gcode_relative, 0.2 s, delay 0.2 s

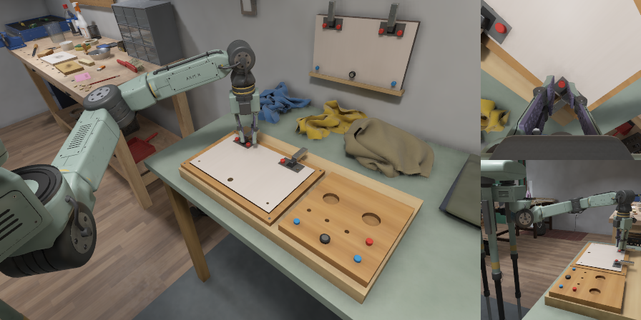R 774 -81 96, 0 0 -100, -48 88 0, 23. Base. Camera 146 -447 571, 66 43 -62, 47 -87 -10

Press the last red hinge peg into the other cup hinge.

G91 G1 X-19.9 Y-35.4 Z5.5 A0.0 B0.0 C0.0 S25.4
